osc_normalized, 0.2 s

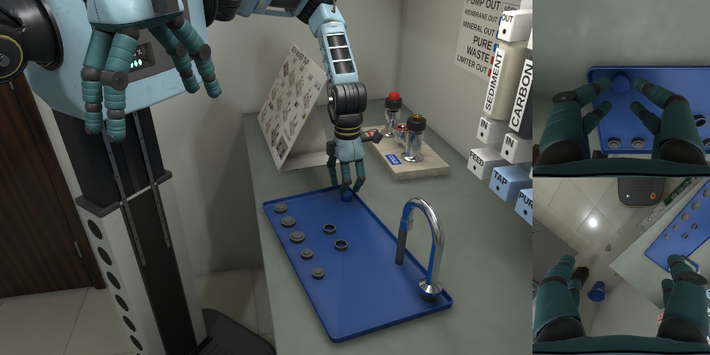R 366 -187 445, 0 0 -100, 0 100 0, 112, tips 19 -66 131, 19 66 131, -19 66 131, -19 -66 131. L 322 332 50, 0 0 -100, 80 -60 0, 26, tips 19 21 131, 19 -21 131, -19 -21 131, -19 20 131. Base. Camera 717 -435 586, -56 66 -51, 79 61 -7

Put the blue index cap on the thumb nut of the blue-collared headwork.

[0.000, 0.000, 0.000, 0.000, 0.000, 0.000, -1.00, 0.000, 0.000, 0.000, 0.000, 0.000, 0.000, 0.000, 0.000, 0.000, 0.000, 0.000, 0.000, -0.003, 0.000, -0.075, 0.000, 0.001, 0.006, 0.54, 0.000, 0.000, 0.000, 0.000, 0.000, 0.000, 0.000, 0.000, 0.000, 0.000, 0.000, 0.000, 0.000, 0.000, 0.000]
